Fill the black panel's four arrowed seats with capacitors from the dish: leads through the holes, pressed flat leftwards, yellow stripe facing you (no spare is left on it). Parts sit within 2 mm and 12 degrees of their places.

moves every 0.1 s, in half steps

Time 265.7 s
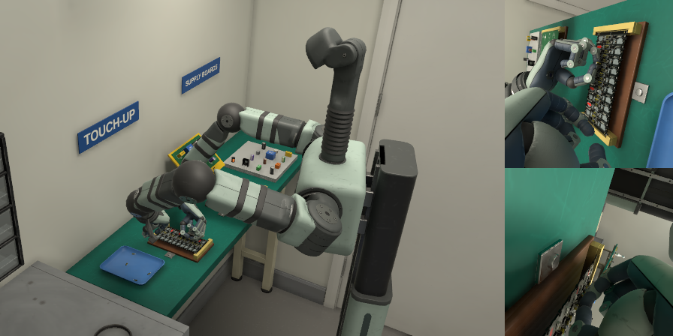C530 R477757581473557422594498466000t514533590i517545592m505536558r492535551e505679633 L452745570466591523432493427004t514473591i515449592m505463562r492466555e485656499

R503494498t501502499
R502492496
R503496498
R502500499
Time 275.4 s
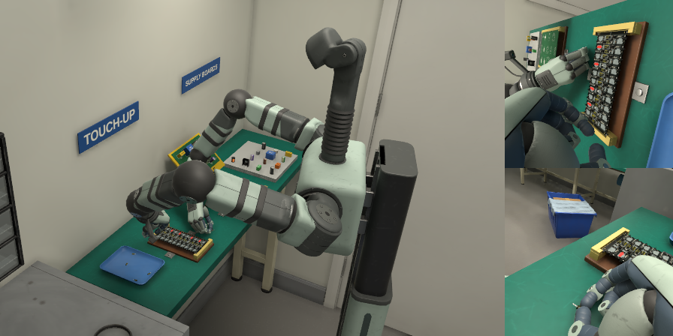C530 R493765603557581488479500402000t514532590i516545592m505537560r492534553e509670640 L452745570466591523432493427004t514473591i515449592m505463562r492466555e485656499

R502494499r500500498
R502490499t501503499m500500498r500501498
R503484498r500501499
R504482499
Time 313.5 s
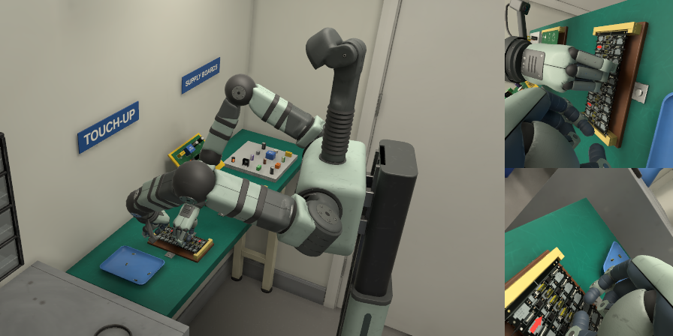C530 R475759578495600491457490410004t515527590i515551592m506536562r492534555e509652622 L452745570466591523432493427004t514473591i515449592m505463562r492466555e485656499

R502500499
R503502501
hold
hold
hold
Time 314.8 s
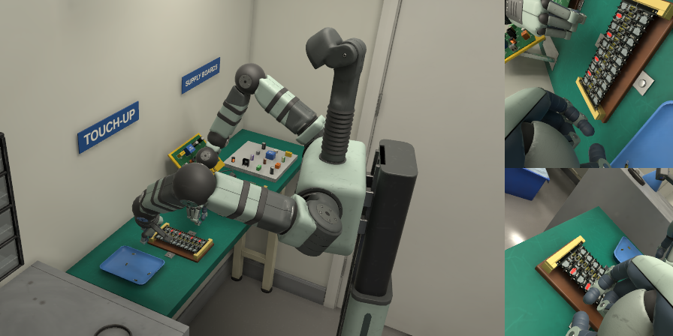C530 R486754601513598488463494407004t514527590i515551592m506536562r492534555e517647636 L448747567468595505470495405004t514473591i515449592m505463562r492466555e485656495

R538490583499490481500 L493504490498464494500e496510491
R540490582499490481500 L492506491498464494500e498506497
R541488583499490481500 L491506489501464494500
R538488583499490481500 L492506488501466494500
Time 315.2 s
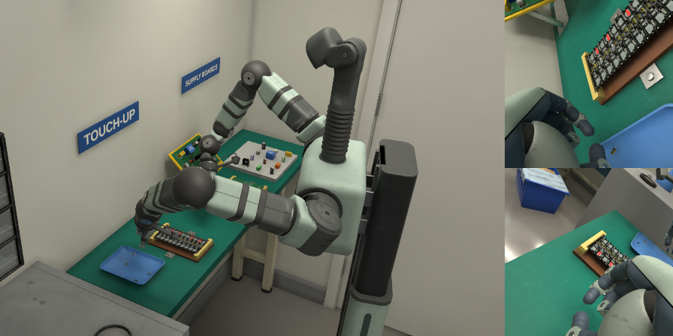C530 R495752619527596489469497405004t514527590i515551592m506536562r492534555e521648644 L446749564472596496497495400004t514473591i515449592m505463562r492466555e485657494

R538490583499490481500 L492506488503464493500
R538492575499490481500 L491506489503464493500
R526494545499494488500 L491506489501464494500
L493504490501464494500
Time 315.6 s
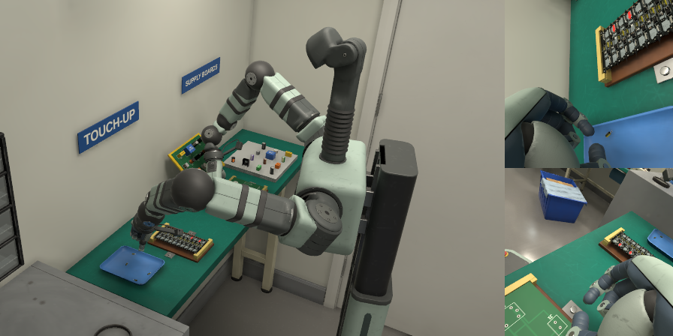C530 R502750634539592490475500403004t514527590i515551592m506536562r492534555e524650650 L444751562479597491524496403004t514473591i515449592m505463562r492466555e485658493

R502498499 L492502488503464493500
L491500487504466495500
L491502487504466495500
L492502488504464495500
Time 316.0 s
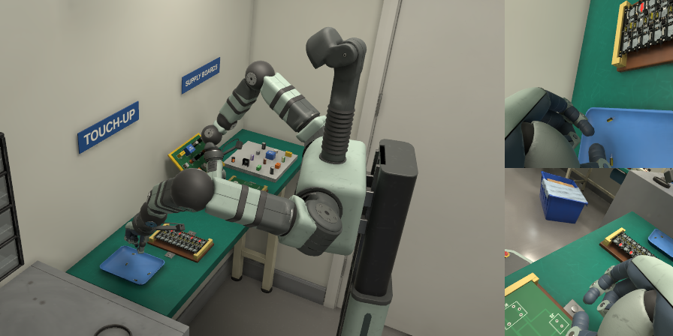C530 R502750634539592490475500403004t514527590i515551592m506536562r492534555e524650650 L442751560486598489548497412004t514473591i515449592m505463562r492466555e485658494

L491502489505464497500
L491502489507464496500
L491504487507464496500
L493504486505464497500e495514503
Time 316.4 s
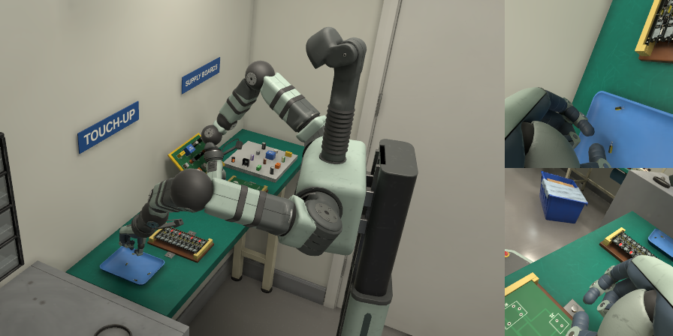C530 R502750634539592490475500403004t514527590i515551592m506536562r492534555e524650650 L440752558492599490568498426004t514473591i515449592m505463562r492466555e484659495

L491504487505464497500
L491506487505464497500
L492508488506464498500
L492510488506464498500
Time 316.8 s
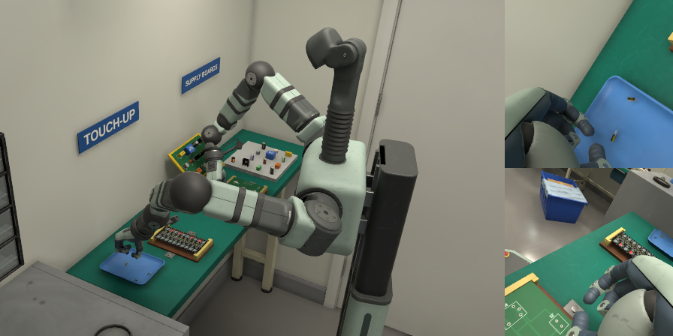C530 R502750634539592490475500403004t514527590i515551592m506536562r492534555e524650650 L438754555498600494587499451004t514473591i515449592m505463562r492466555e483661496

L492512488506466498500
L494512487507466500500
L495516489507470500500
L496518491504476499500
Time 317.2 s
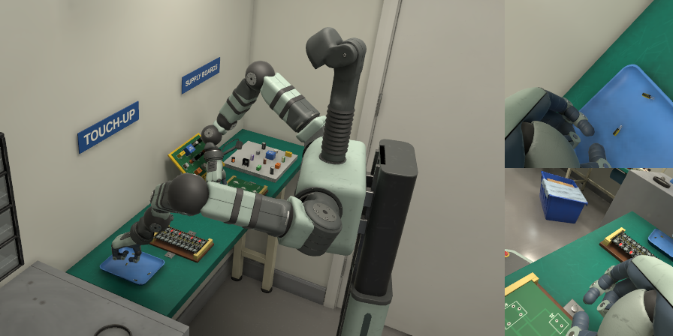C530 R502750634539592490475500403004t514527590i515551592m506536562r492534555e524650650 L436757553500600499596500474004t514473591i515449592m505463562r492466555e482664498

L498510494
L501502497500496500500
hold
hold
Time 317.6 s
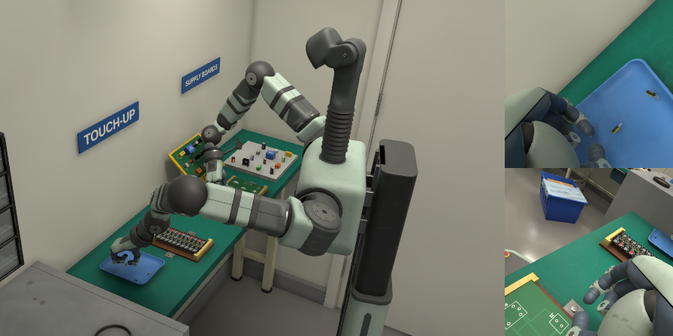C530 R502750634539592490475500403004t514527590i515551592m506536562r492534555e524650650 L436759553500600499598500480004t514473591i515449592m505463562r492466555e482665499

hold
L501500502500502500500
L500502507500504500500
L500504507
L500504507500502500500
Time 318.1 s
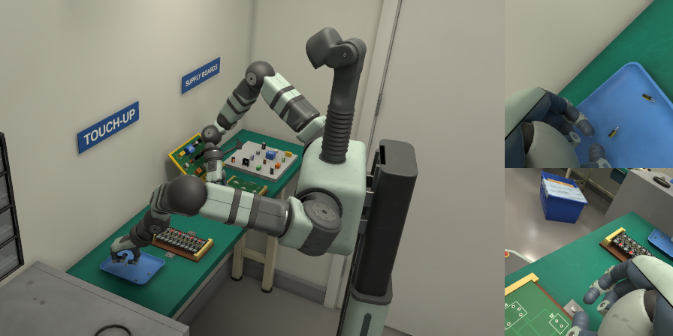C530 R502750634539592490475500403004t514527590i515551592m506536562r492534555e524650650 L436759554500600499598500478004t514473591i515449592m505463562r492466555e482666500

L500504507500504500500
L500504507
L502504506500504500500
L501504509
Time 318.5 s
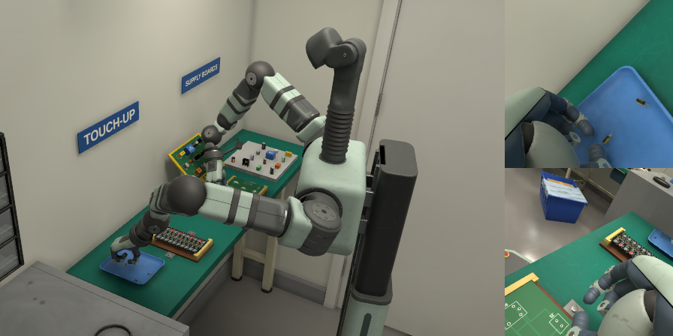C530 R502750634539592490475500403004t514527590i515551592m506536562r492534555e524650650 L435760556500600499597499475004t514473591i515449592m505463562r492466555e481667502

L500506507501502502500
L501506504501502502500
L501506502
L500506500
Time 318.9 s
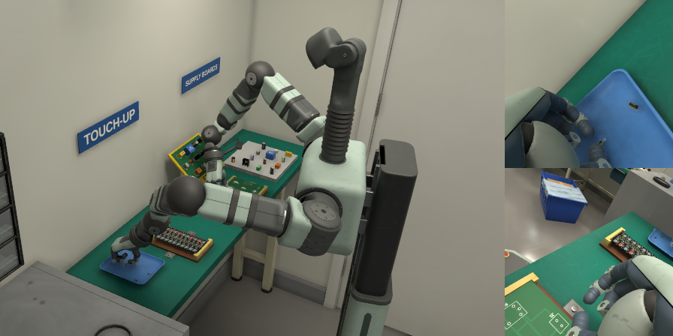C530 R502750634539592490475500403004t514527590i515551592m506536562r492534555e524650650 L435762557500600499597500474004t514473591i515449592m505463562r492466555e481668503

L502506499
L503504498
L503504498
L502504499
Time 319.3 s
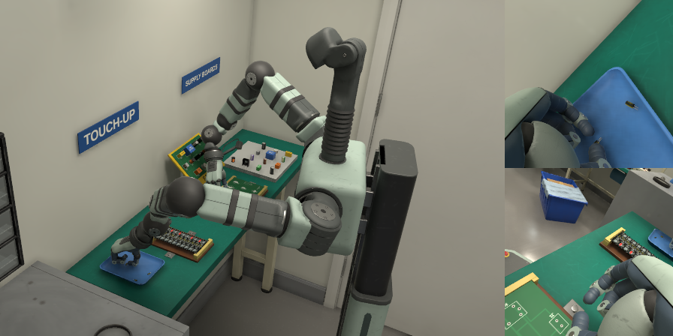C530 R502750634539592490475500403004t514527590i515551592m506536562r492534555e524650650 L435763557500600499597500474004t514473591i515449592m505463562r492466555e481669503

L502504499
L502498499
hold
hold
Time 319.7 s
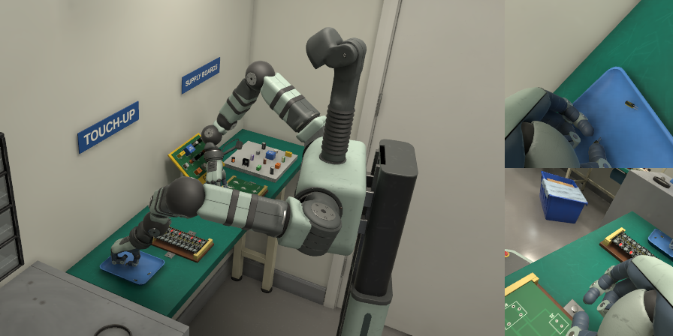C530 R502750634539592490475500403004t514527590i515551592m506536562r492534555e524650650 L435763557500600499597500474004t514473591i515449592m505463562r492466555e481669503

hold
hold
hold
Li499499500
L502496499
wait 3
L502500496502500499500i500501500
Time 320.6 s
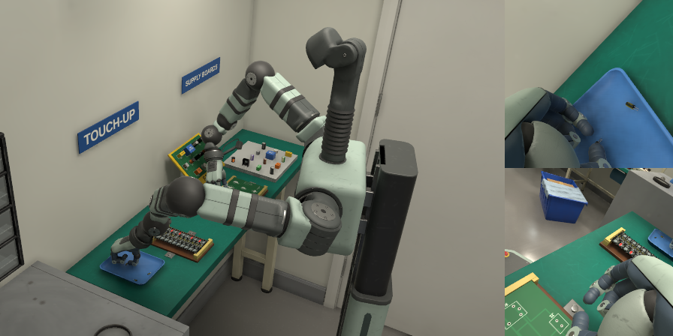C530 R502750634539592490475500403004t514527590i515551592m506536562r492534555e524650650 L435763558500600499597500474005t514473591i515448592m505463562r492466555e481669503

hold
L502502496
L502502496
hold
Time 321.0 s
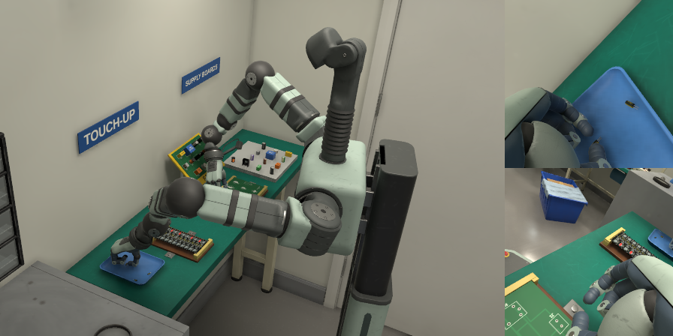C530 R502750634539592490475500403004t514527590i515551592m506536562r492534555e524650650 L435763557500600500597500474004t514473591i515449592m505463562r492466555e481669503

L502498499
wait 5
L502498496
hold
hold
hold
Lt500497500i500504500
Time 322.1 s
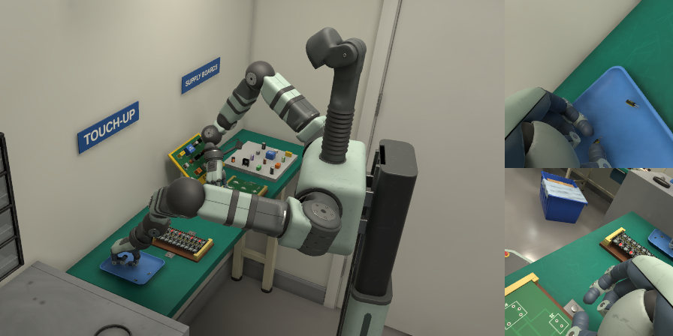C530 R502750634539592490475500403004t514527590i515551592m506536562r492534555e524650650 L435763557500600500597500474004t514473591i515449592m505463562r492466555e481669503

Lt501496500i501505500
Lt501496500i501506500
Lt500496500i501506499
hold
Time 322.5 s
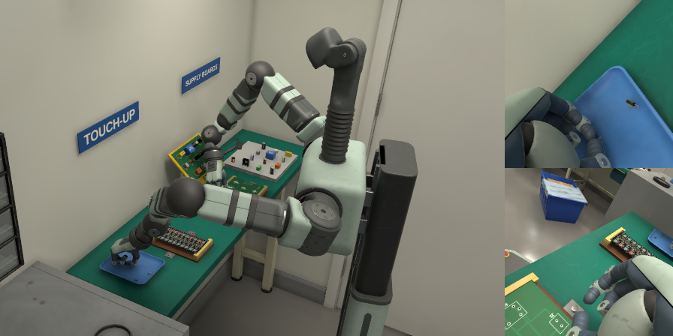C530 R502750634539592490475500403004t514527590i515551592m506536562r492534555e524650650 L435763557500600500597500474000t515468591i516455592m505463562r492466555e481669503

L502498499t500497500
Lt500500499
Lt500499498i500503498m500500498r500500498
Lm500500497
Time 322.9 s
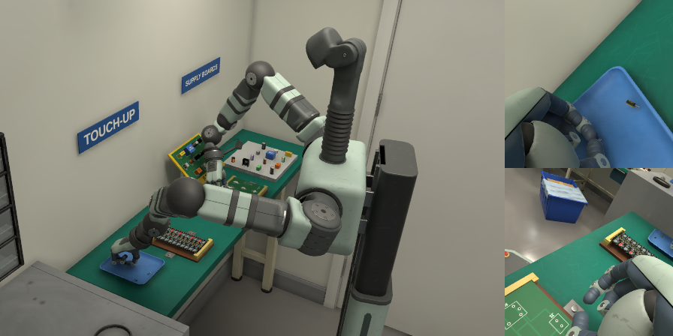C530 R502750634539592490475500403004t514527590i515551592m506536562r492534555e524650650 L435763557500600500597500474000t514469591i516456592m505463561r492466554e481669503

Lt501497498i501504498r500500497
Li501503499m500500497
L503496498r500500498
L503492498m500500498r500499498
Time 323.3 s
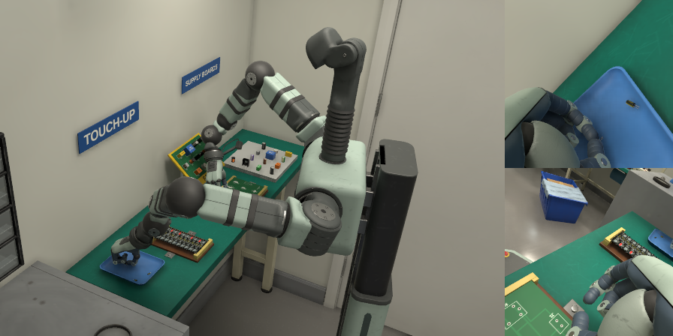C530 R502750634539592490475500403004t514527590i515551592m506536562r492534555e524650650 L435763557500600500597500474000t515469590i517456592m505463558r492466552e481669503

L501488497
L501482497
L502482499
hold
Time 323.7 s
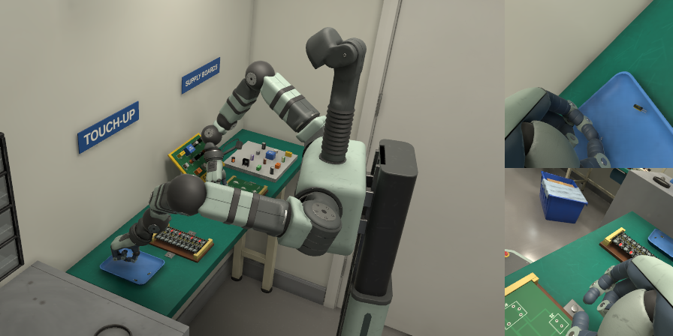C530 R502750634539592490475500403004t514527590i515551592m506536562r492534555e524650650 L435760557500600500597500474000t515468590i517456592m505463557r492465550e482667502

hold
hold
L513486508500508500500
L527474518500518500500
L539470527500528500500
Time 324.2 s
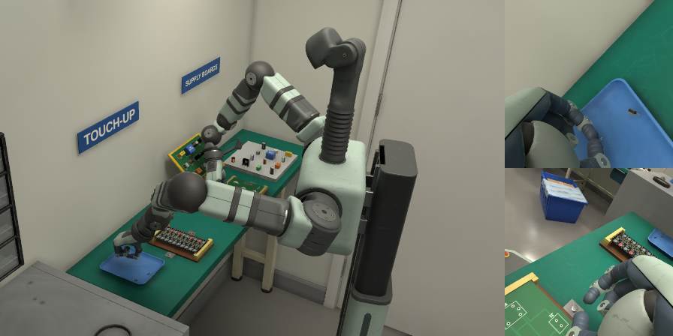C530 R502750634539592490475500403004t514527590i515551592m506536562r492534555e524650650 L438757559500600500595500468000t515468590i517456592m505463557r492465550e482664502

L548472533502534499500
L553474537502536499500
L553474537500538500500
L552474538500538500500
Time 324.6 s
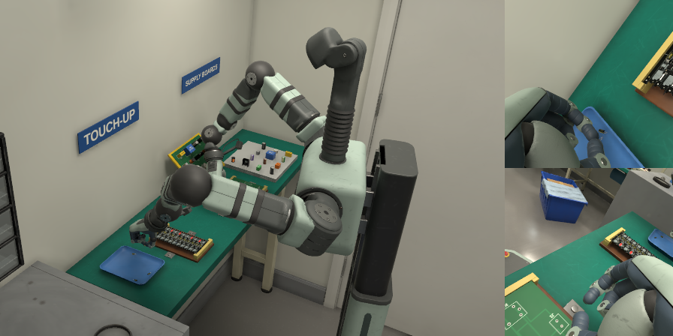C530 R502750634539592490475500403004t514527590i515551592m506536562r492534555e524650650 L448752567500600500583500444000t515468590i517456592m505463557r492465550e484659500

L554478538502538499500
L554484538502538499500
L554488538500538500500
L552494538500538500500e498504508
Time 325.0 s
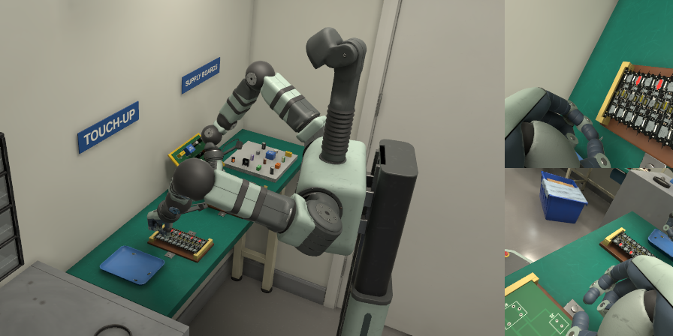C530 R502750634539592490475500403004t514527590i515551592m506536562r492534555e524650650 L460748576500600500564500423000t515468590i517456592m505463557r492465550e485656502

L554498538502538499500
L553500537502536499500
L553498537500538500500
L553502537500538500500
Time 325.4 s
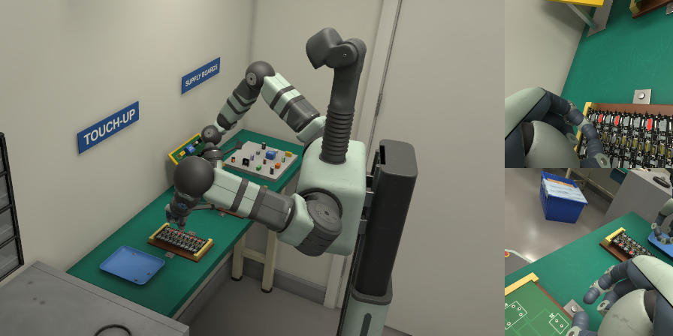C530 R502750634539592490475500403004t514527590i515551592m506536562r492534555e524650650 L471748584500600500539499408000t515468590i517456592m505463557r492465550e485657505

L554508538502538499500
L554516538502536499500
L552522538500536500500
L553526537500538500500
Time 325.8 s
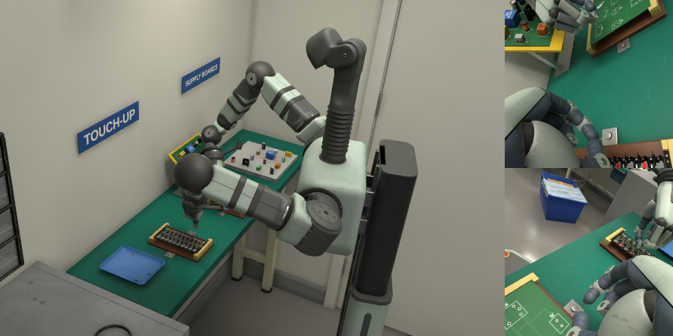C530 R502750634539592490475500403004t514527590i515551592m506536562r492534555e524650650 L483751593500600500512499401000t515468590i517456592m505463557r492465550e484659513

L553528537502538499500
L552528535503538501500t500497499i500504497m500500499
L548530533501536502500
L538532525500526500500
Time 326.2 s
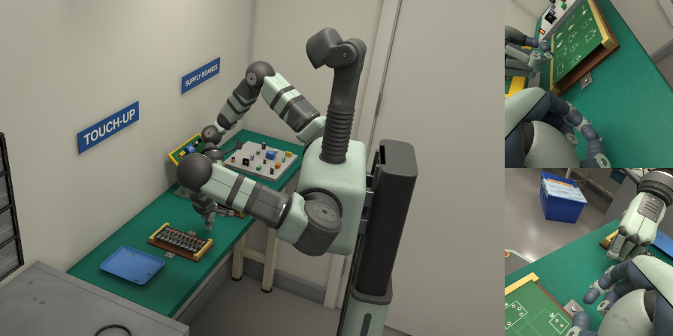C530 R502750634539592490475500403004t514527590i515551592m506536562r492534555e524650650 L494758601500600500483500401000t515469591i516456592m505463557r492465550e485665523

L527530518500516500500
L510522508500508500500e497528514
L497514502
L493508500
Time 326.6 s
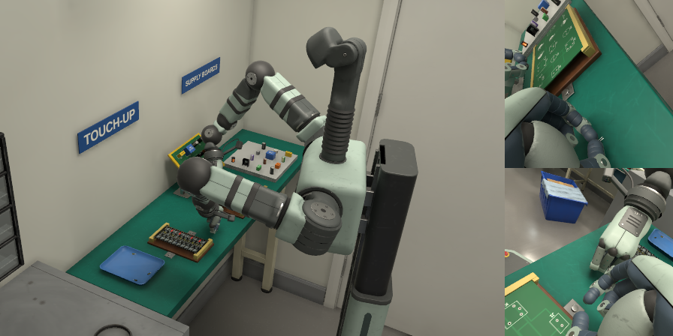C530 R502750634539592490475500403004t514527590i515551592m506536562r492534555e524650650 L496763604500600500476500403000t515469591i516457591m505463556r492465550e485670526

L494504499
L497502499
hold
L499500498i501502499
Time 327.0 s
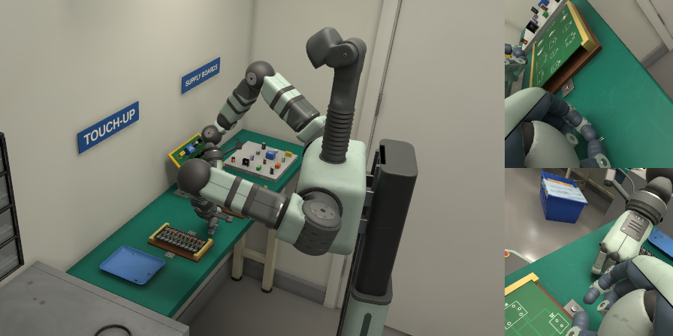C530 R502750634539592490475500403004t514527590i515551592m506536562r492534555e524650650 L495764604500600500476500403000t515469591i516457591m505463556r492465550e484671527

hold
hold
hold
Lt500499499i500501499
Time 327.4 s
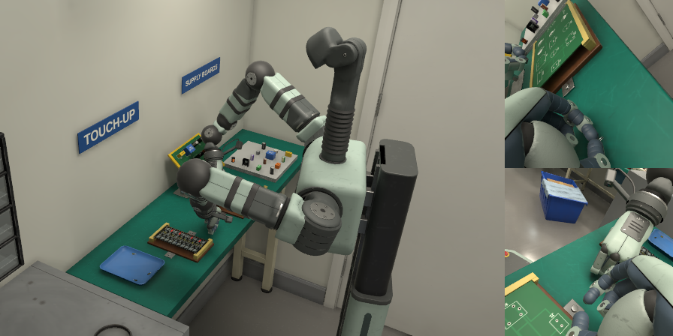C530 R502750634539592490475500403004t514527590i515551592m506536562r492534555e524650650 L495764604500600500476500403000t515469591i517457591m505463556r492465550e484671527

Lt500501500i499500500
Li500499500
Lt500501500
Lt500502500i500497500m500500501r500500501
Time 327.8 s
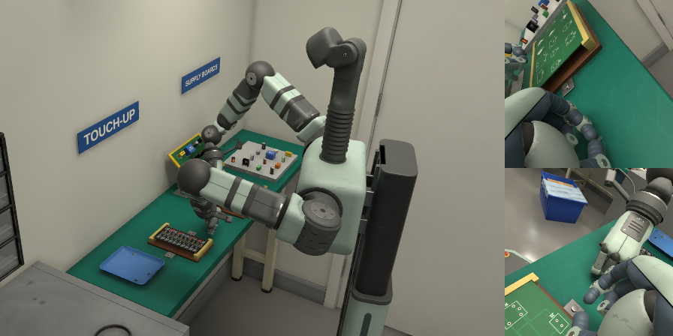C530 R502750634539592490475500403004t514527590i515551592m506536562r492534555e524650650 L495764604500600500476500403000t515469591i517456591m505463556r492465550e484671527

Lt500505500i499493500m500500503r500501503
Lt500504500m500500504r500501504
Lt500502500i499495500m500500504
Lm500500503r500500502
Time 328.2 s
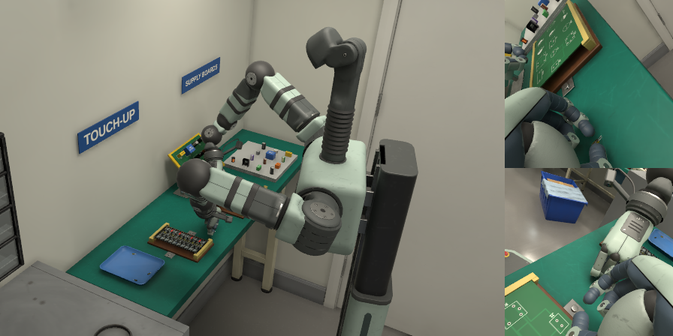C530 R502750634539592490475500403004t514527590i515551592m506536562r492534555e524650650 L495764604500600500476500403005t515473591i516449591m505463560r492466554e484671527

hold
Lm500500501r500500501
hold
L503494498
L503484498
L501474497
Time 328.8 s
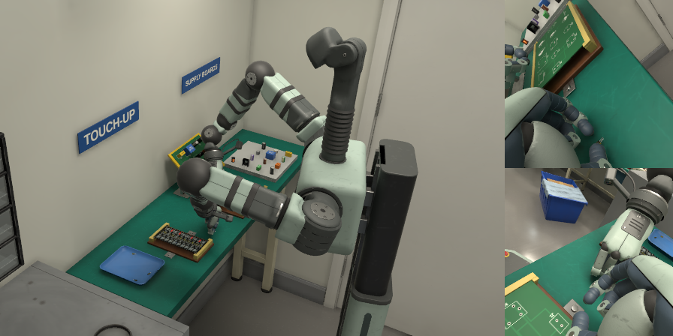C530 R502750634539592490475500403004t514527590i515551592m506536562r492534555e524650650 L495763604500600500476500403005t515473591i515448591m505464562r492466555e485670526

L501470497
L494468494500502500500
L484470487501504502500
R492504481499500496500 L468472478502508506500
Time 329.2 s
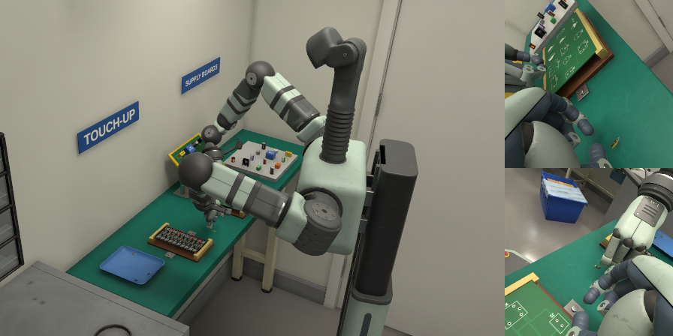C530 R502750635539592490475500403004t514527590i515551592m506536562r492534555e524650650 L493757603500600500474500403005t515473591i515448591m505464562r492466555e485665524

R478512450498500489500 L452478467502512513500
R467518428497500488500 L438482457504516517500
R462522422497500485500 L432482452504518517500
R465522422496500483500 L428482449504518517500
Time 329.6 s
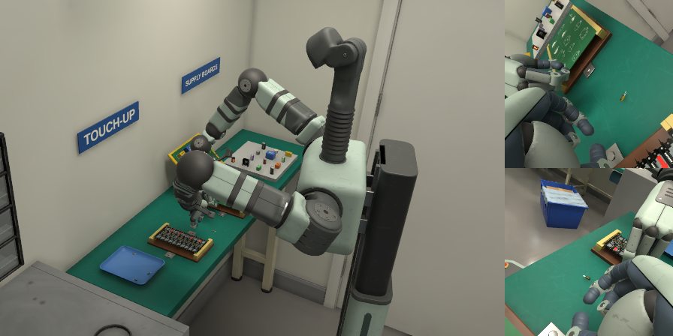C530 R496754622547587488476500403004t514527590i515551592m506536562r492534555e517657647 L480752595489599503464499407005t515473591i515448591m505464562r492466555e485660517

R467522426496500486500 L426482451505518518500
R472522437497500488500 L428484449505518518500
R478522450498500489500 L429484451505518518500e496502464
R487518466 L429484451506518516500
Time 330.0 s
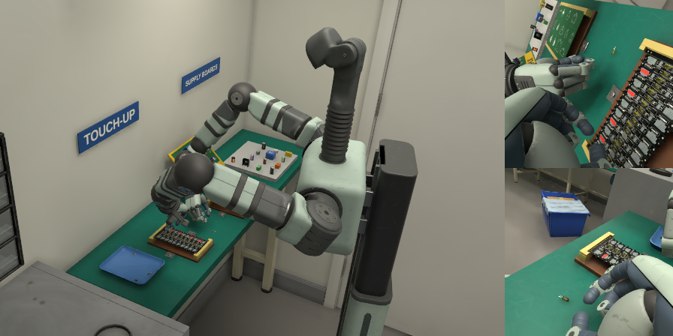C530 R490759608556581486476500403004t514527590i515551592m506536562r492534555e511667643 L463749585476597509452496413005t515473591i515448591m505464562r492466555e484658509

R494508484 L430484448506518516500
L428482450507518517500
L430484453508518516500
L446488462506514513500
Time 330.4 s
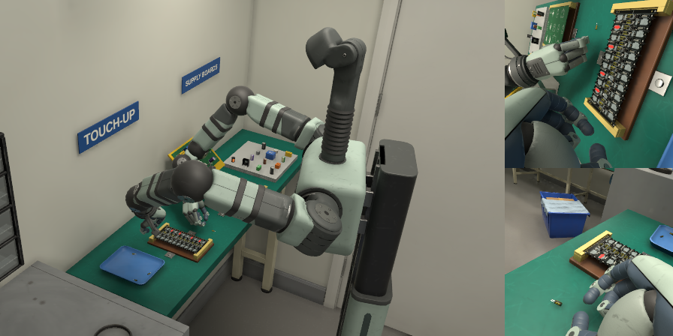C530 R489760606557581486476500403004t514527590i515551592m506536562r492534555e510668642 L449745576468593517442494419005t515473591i515448591m505464562r492466555e484659502

L475494481
hold
L503500501500500500500
hold
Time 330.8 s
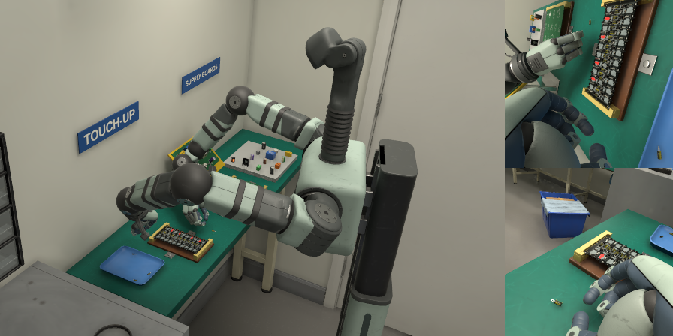C530 R489760606556581486476500403004t514527590i515551592m506536562r492534555e511668642 L443744573465591520439494421005t515473591i515448591m505464562r492466555e484659501

hold
R510502493
R517506489500498500500
R520508487500496500500
